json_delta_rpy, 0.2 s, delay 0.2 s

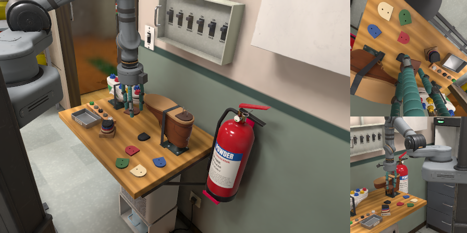R 439 -173 169, 4 -4 -100, -70 71 -6, 56. Base. Camera -400 -536 729, 82 17 -54, 26 -96 9

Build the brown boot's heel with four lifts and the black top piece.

{"arm": {"position": {"x": 1.7, "y": -46.5, "z": 26.0}, "rotation": {"roll": -3.0, "pitch": -2.9, "yaw": -3.8}, "grip": 0.13}}
